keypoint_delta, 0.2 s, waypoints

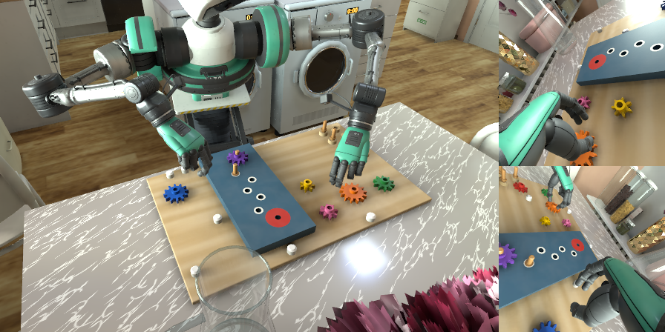R -136 543 638, 1 100 0, 87 0 -49, 27, tips 15 26 124, 24 68 125, 6 68 125, -10 40 66, -21 39 60. L 235 608 672, -1 100 0, 43 1 90, 27, tips 15 -26 124, 24 -68 125, 7 -68 125, -10 -40 66, -21 -39 59. Base. Camera 1447, 0 65 76, 100 0 0

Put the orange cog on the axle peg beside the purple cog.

R500500500496500502503500498t500500500i500500500m500500500r500499499l499500499 L536501492503500506502502497t500500500i500500500m500500500r499499500l500500500 B500500500
